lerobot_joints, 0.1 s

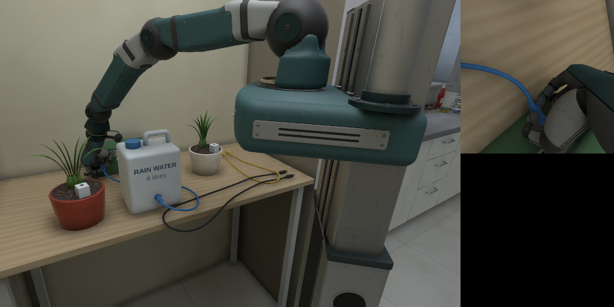R joints 20 87 47 27 -77, 688 -257 39, -7 -60 -80, 60 61 -51, 2, tips 19 35 107, 19 58 110, 7 45 62. Torso joints 827. Base. Camera 87 574 466, 14 -92 -35, -98 -17 4
{"j1.pos": 19.8, "j2.pos": 87.5, "j3.pos": 46.5, "j4.pos": 26.9, "j5.pos": -77.3, "grip.pos": 2, "thumb_x.pos": 19.4, "thumb_y.pos": 35.0, "thumb_z.pos": 106.7, "index_x.pos": 18.8, "index_y.pos": 58.4, "index_z.pos": 109.8, "middle_x.pos": 6.6, "middle_y.pos": 45.0, "middle_z.pos": 62.4, "t1.pos": 826.7, "forward.pos": 0.0, "left.pos": 0.0, "turn_left.pos": 0.0}

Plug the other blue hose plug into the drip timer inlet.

{"j1.pos": 19.5, "j2.pos": 87.0, "j3.pos": 47.5, "j4.pos": 26.7, "j5.pos": -77.4, "grip.pos": 4, "thumb_x.pos": 19.4, "thumb_y.pos": 31.9, "thumb_z.pos": 106.8, "index_x.pos": 18.1, "index_y.pos": 60.9, "index_z.pos": 109.8, "middle_x.pos": 6.6, "middle_y.pos": 45.0, "middle_z.pos": 62.3, "t1.pos": 826.7, "forward.pos": 0.1, "left.pos": 0.0, "turn_left.pos": 0.0}
